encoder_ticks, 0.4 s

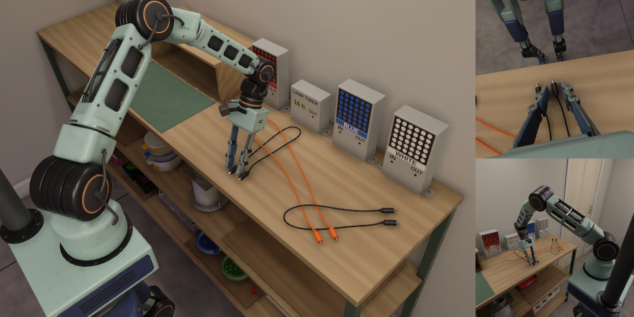R joints -29 56 -27 86 24 70 167, 464 93 25, -43 -5 -90, -12 99 0, 30. Torso joints 413. Base. Camera -42 -630 876, 42 59 -69, 76 -64 -8
1721,2688,1742,3027,2324,2845,3945,30,413,0,0,2048

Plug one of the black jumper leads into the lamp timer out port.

1721,2691,1742,3025,2325,2843,3945,0,413,0,0,2048
